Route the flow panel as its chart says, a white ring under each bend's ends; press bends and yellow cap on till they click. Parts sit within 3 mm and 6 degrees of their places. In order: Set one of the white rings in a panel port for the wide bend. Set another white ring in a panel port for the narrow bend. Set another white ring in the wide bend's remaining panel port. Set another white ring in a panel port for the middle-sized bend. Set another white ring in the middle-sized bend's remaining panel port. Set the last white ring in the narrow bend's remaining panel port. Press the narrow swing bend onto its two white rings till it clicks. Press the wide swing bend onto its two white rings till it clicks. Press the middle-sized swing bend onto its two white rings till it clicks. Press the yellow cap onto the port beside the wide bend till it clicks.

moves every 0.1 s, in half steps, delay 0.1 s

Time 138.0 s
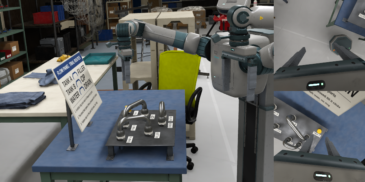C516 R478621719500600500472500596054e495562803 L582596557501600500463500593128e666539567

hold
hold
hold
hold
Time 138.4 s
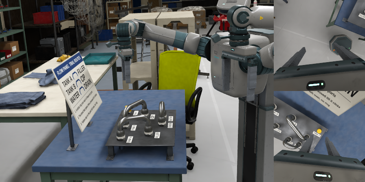C516 R478621719500600500472500596054e495562803 L582596557501600500463500593128e666539567

hold
hold
hold
hold
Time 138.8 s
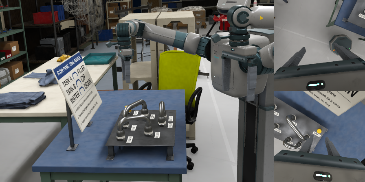C516 R478621719500600500472500596054e495562803 L582596557501600500463500593128e666539567

done
